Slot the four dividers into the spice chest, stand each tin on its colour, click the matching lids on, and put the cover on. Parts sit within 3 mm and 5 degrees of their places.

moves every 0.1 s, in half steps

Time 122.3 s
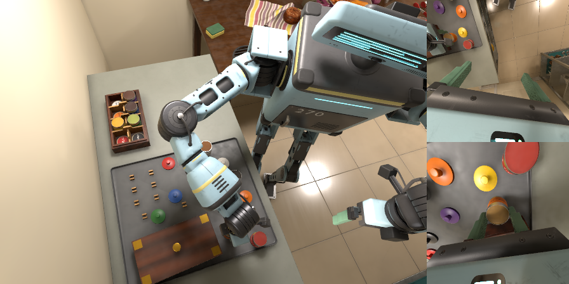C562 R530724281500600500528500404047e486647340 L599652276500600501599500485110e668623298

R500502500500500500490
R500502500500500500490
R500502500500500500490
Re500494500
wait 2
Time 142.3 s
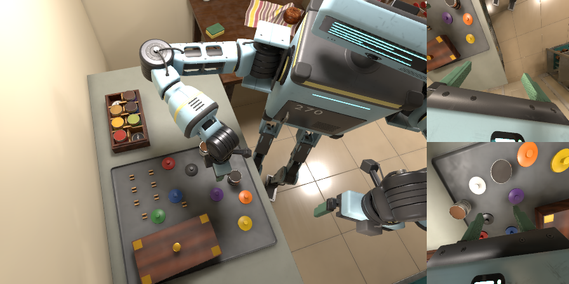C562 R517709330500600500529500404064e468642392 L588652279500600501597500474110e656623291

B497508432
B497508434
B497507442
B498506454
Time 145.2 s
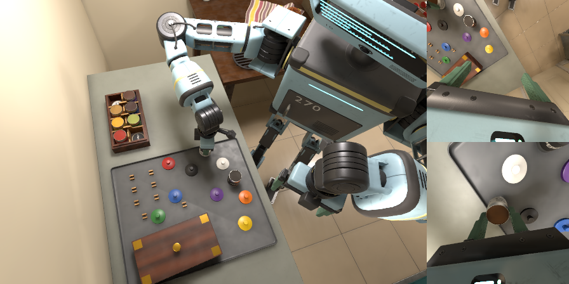C562 R508724359500600500502500400046e476647426 L562652291500600501586500449110e634623284

hold
R500474500
R497446500
R486424506e504472525
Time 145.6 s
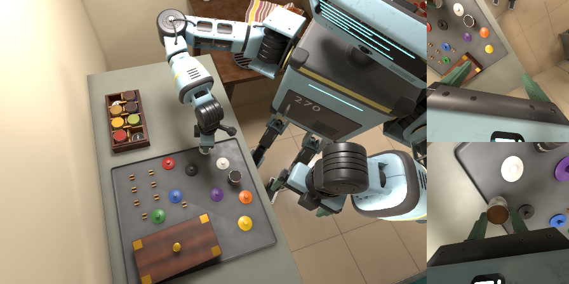C562 R507718359500600500501500400046e476646427 L562652290500600501586500449110e634623284

R474418516500498500500
R449428529500494500500
R426446541501494499500
R412466547503494500500
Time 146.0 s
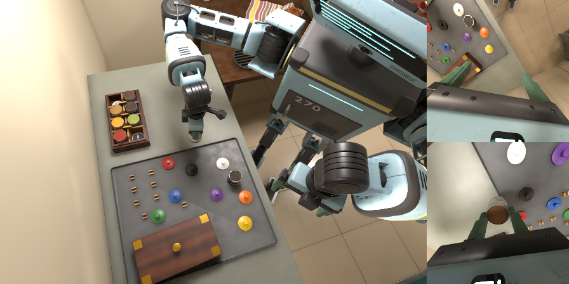C562 R495702366500600500505499400046e478643440 L562652291500600501586500449110e634623284

R407482550501492501500
R407494550500492500500
R405498551499492501500
R405500551500492503500
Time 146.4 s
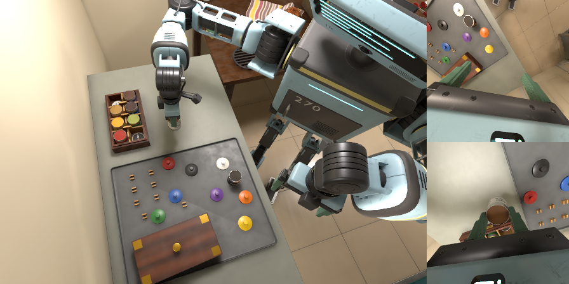C562 R477701376500600499511499401046e483647453 L562652291500600501586500449110e634623284

R405500551501492501500
R405500548501492501500
R404500550501492501500
R405500551500492500500
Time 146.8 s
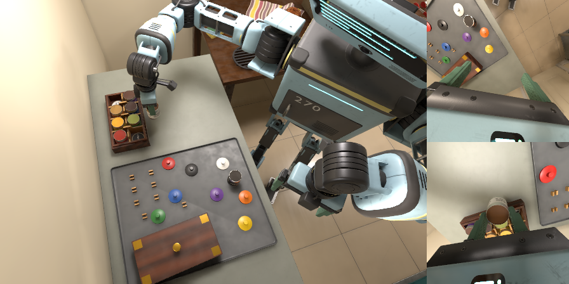C562 R454701388500600500517500401046e485649459 L562652290500600501586500449110e634623284

R407500553500492500500
R407498550500492503500
R405498548500492503500
R405502548500492500500
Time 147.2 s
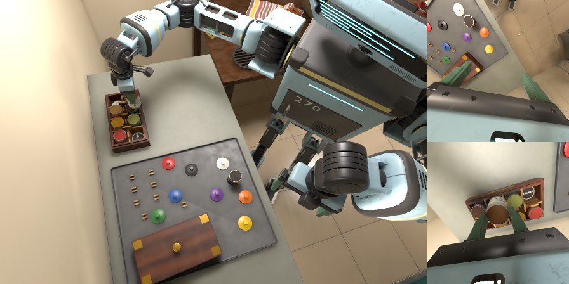C562 R434701400500600499523499403046e485649458 L562652291500600501586500449110e634623284

R407504550500492500500
R415506544501492501500
R426508538e483490465
R443514529500498503500e486490468
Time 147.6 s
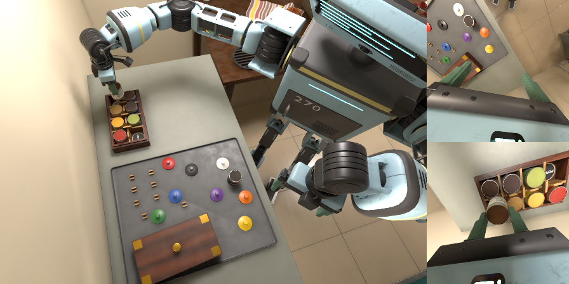C562 R418702409501600499527499404046e482647452 L562652291500600501586500449110e634623284

R461516518e489494476
R480514509e494500486
Re497500494
hold
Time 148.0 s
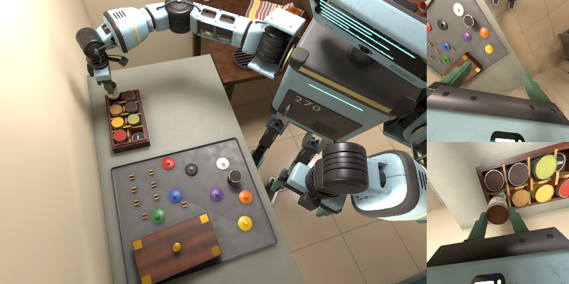C562 R413705412500600499527499404046e481647448 L562652290500600501586500449110e634623284

hold
hold
hold
R500500497
hold
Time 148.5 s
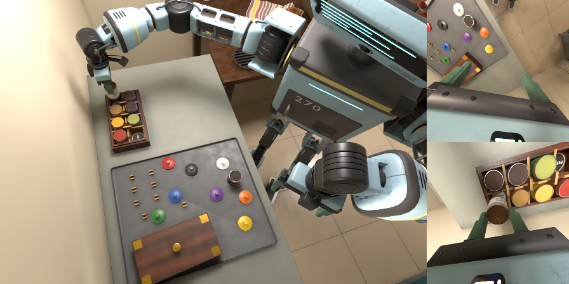C562 R413705411499600499527499404046e481646448 L562652291500600501586500449110e634623284

hold
R500500500
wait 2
R499508499500498500500
R496520496
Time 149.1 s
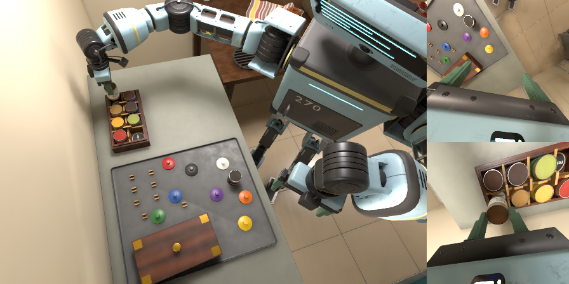C562 R413706411499600499528499404046e481647448 L562652291500600501586500449110e634623284

R498538496
R500554497
R500560500
R500556500
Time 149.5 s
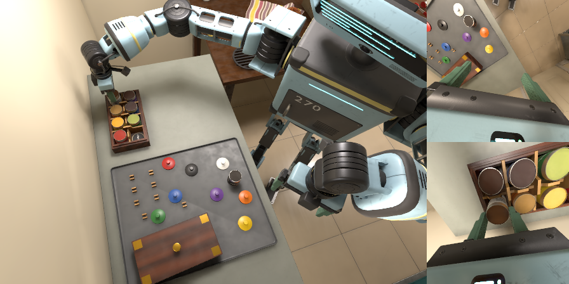C562 R412718410499600499528499404046e480648446 L562652291500600501586500449110e634623284

R500540500
R500524500
R500510500
hold
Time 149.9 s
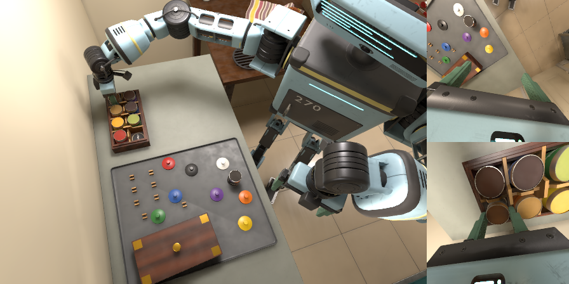C562 R412722410499600499528500404046e480650444 L562652291500600501586500449110e634623284

R501504501500500497500
hold
hold
R501504501500500500510
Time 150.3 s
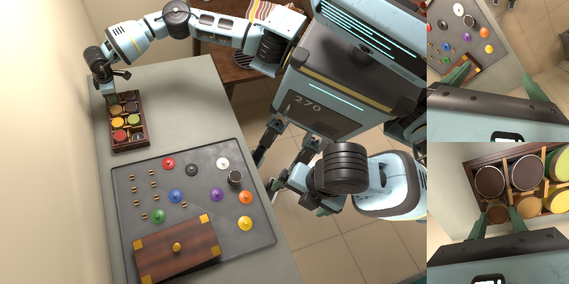C562 R412722410500600499528500404046e479650444 L562652290500600501586500449110e634623284

R501504501500500500504
R500500500
R501474499
R504448496
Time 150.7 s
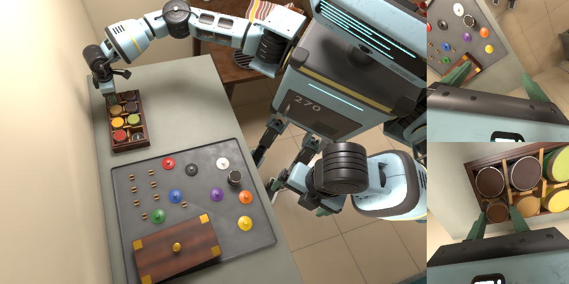C562 R412719410500600499528499404050e480649445 L562652290500600501586500449110e634623284

R528446482
R555460464500500500514
R576474451
R585486445
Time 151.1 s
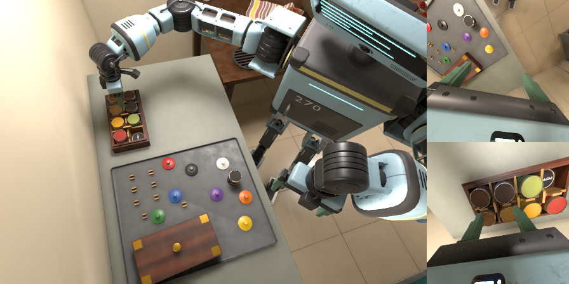C562 R425711402499600499528500404064e482648452 L562652291500600501586500449110e634623284

R589494443
R590498442
R589502443
R587502442
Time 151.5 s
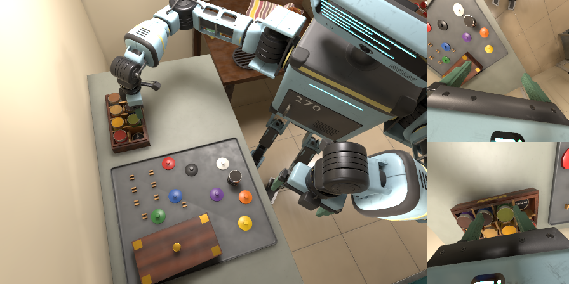C562 R444711390499600500528500404064e484649456 L562652291500600501586500449110e634623284

R587502442
R590500442
R590500442
R590500442e485488467
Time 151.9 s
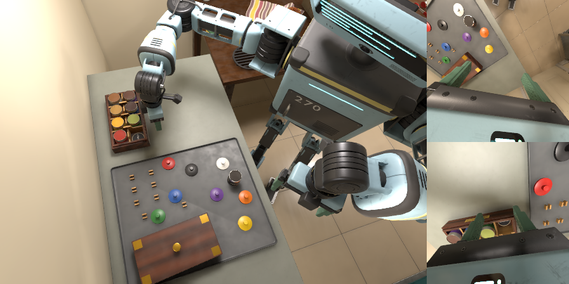C562 R463711377499600500528500404064e482648452 L562652291500600501586500449110e634623284

R589502441e485486461
R587498442e484484452
R587502445
R587498442
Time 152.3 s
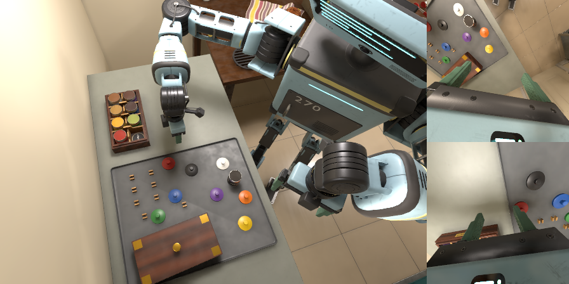C562 R482710364499600500528500404064e479645442 L562652291500600500586500449110e634623284

R589502443
R587500442
R587500442e493482414
R589500443
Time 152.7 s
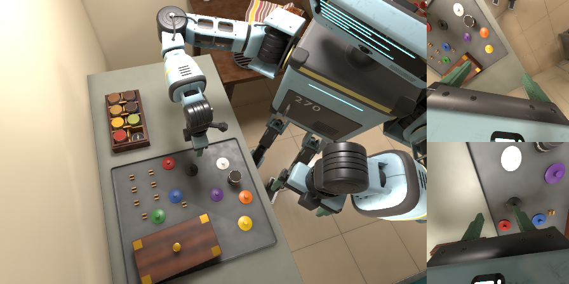C562 R501711352499600500528500404064e476642425 L562652290500600501586500449110e634623284

R587500442
R589500443
R589502443e515488402
R586504443e522488400
